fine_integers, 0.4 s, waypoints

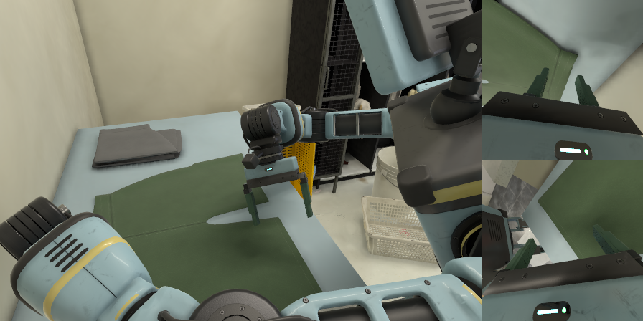R 401 32 109, -37 40 -84, 93 15 -33, 110. L 710 303 80, 19 -28 -94, 84 55 1, 52. Base. Camera 310 568 573, 28 -81 -52, -95 -32 0
40104,3244,10856,-17442,-18852,-660,11000,71010,30339,8022,13478,24845,-2249,5210,0,0,0

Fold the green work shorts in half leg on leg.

33149,13061,9140,-15227,-24292,-894,11000,71008,30332,8070,13476,24838,-2249,5211,2,1,3
